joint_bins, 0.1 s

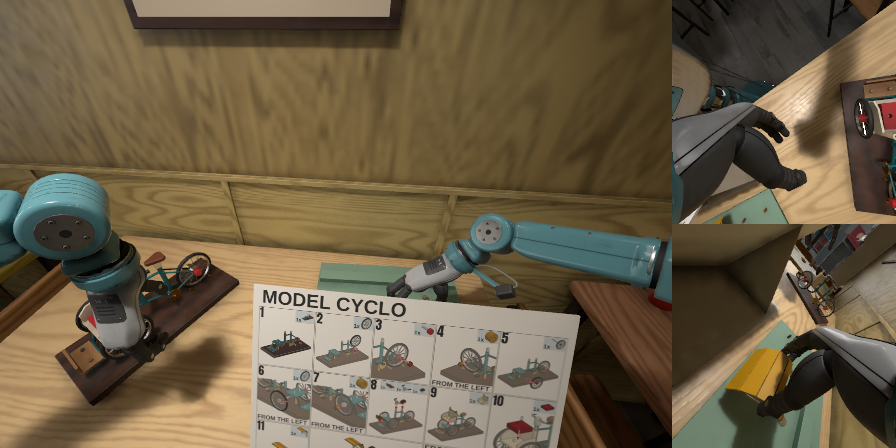R joints 86 53 -98 86 117 -48 -63, 511 -232 91, 3 -1 -100, 17 99 0, 78, tips 15 2 126, 24 94 126, 7 95 125. L joints 108 53 -100 117 94 -84 -119, 461 234 216, 62 -5 -78, 78 -4 62, 56, tips 15 -11 124, 23 -82 125, 7 -82 125. Torso joints 286. Base. Head -7 37. Camera 162 -13 595, 79 -10 -60, -12 -99 0

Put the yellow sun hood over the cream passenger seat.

128 128 128 128 128 128 128 167 128 128 128 128 128 128 128 128 128 128 128 128 128 128 128 128 151 128 128 128 128 128 128 128 128 128 128 135 146 133 128 128
